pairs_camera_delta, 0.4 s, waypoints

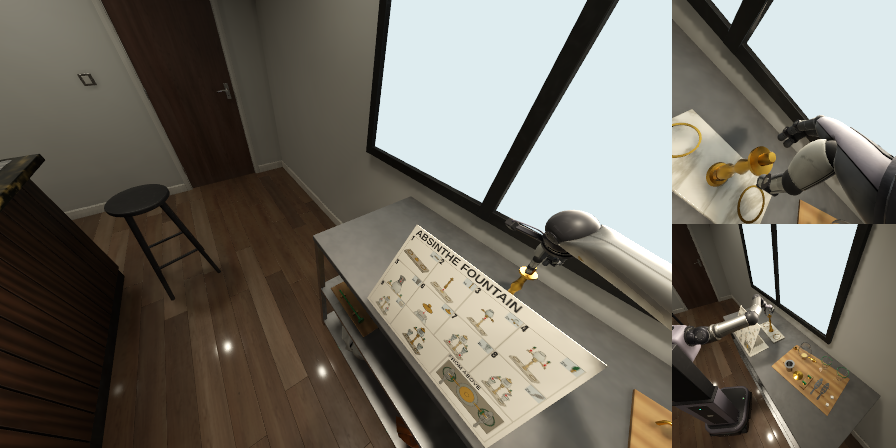R 509 104 568, 0 75 66, 88 -31 36, 51, tips 12 7 105, 20 71 106, 5 70 105, -8 34 55. Base. Head 0 41. Camera 687, 0 -76 -65

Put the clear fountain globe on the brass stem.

position x=+0 y=-10 z=-8 rotation rx=-0.1 ry=+0.0 rz=+0.0 grip=-1 thumb thumb_x=+0 thumb_y=-1 thumb_z=+0 index index_x=+0 index_y=+1 index_z=+0 middle middle_x=+0 middle_y=+1 middle_z=+0 ring ring_x=+0 ring_y=+0 ring_z=-1 | base forward=+0 left=+0 turn_left=+0.0
